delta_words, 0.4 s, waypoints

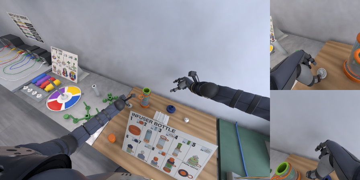R 253 479 455, -60 74 29, 44 0 90, 49, tips 15 3 125, 15 90 126, 6 44 74, -10 40 66, -22 39 59. L -59 691 467, 36 92 17, 43 0 -90, 21, tips 15 -22 125, 15 -71 126, 6 -43 74, -10 -40 66, -22 -39 60. Base. Camera 752, 0 75 66, 100 0 0

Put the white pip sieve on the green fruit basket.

R right 0 open 1t500500500i500500500m500500500r500500499l500500500 L right 12 down 31 away 6 tipaway 0 close 11t500492500i500509500m500499500r500500500l500500500 B500500500
